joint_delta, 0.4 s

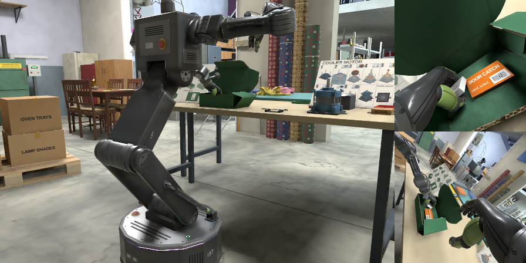R joints 64 88 -43 126 113 -52 -13, 393 -239 1105, 22 27 -94, 60 72 35, 68, tips 15 5 124, 21 88 125, 4 88 125, -13 89 122, -27 91 109. L joints 66 32 -93 107 26 -71 88, 488 63 796, 4 -7 -100, -100 1 -4, 20, tips 16 -33 121, 21 -66 124, 4 -69 124, -12 -74 121, -28 -90 109. Torso joints 397. Base. Camera -1024 -1040 968, 75 63 -18, 64 -77 -1

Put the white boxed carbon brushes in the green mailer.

R500501500501500500500499t500501500i500500500m500500500r500500500l500500500 L500501500501500500500488t500495500i500507499m500506500r500502500l500500500 B500500500
